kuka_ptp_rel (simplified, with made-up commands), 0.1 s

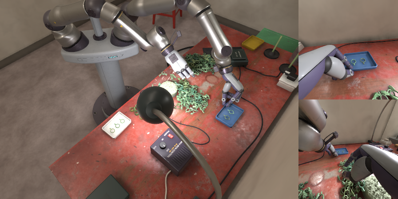R joints -60 79 73 -111 25 159, 414 487 101, 4 56 -83, 98 13 14, 0, tips 17 35 137, 24 67 138, 6 36 98, -11 31 88. L joints 43 45 71 42 11 -25, 557 647 17, 41 -29 -86, -60 -80 -1, 0, tips 18 -40 138, 23 -57 139, 5 -37 99, -11 -30 88. Camera 1075 261 817, -60 1 -80, 9 99 -6

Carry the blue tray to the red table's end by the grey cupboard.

R: GRIP(0.0)
L: PTP_REL {A1 0.25, A2 0.52, A3 -1.34, A4 -1.04, A5 1.12, A6 0.30}
L: SET_index({index_x -0.2, index_y 1.6, index_z -0.9})
L: SET_middle({middle_x 0.0, middle_y 0.6, middle_z -2.1})
L: SET_ring({ring_x 0.0, ring_y 0.5, ring_z -2.4})
